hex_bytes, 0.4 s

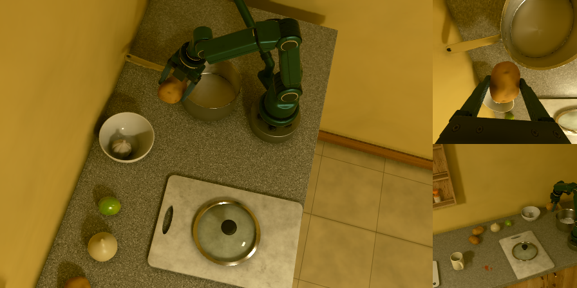R 7 1280 774, -28 96 -3, 82 22 -52, 63. Camera 1422, 9 90 43, 100 -10 0

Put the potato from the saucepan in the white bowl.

4166F0A3D80B6D5B763FB
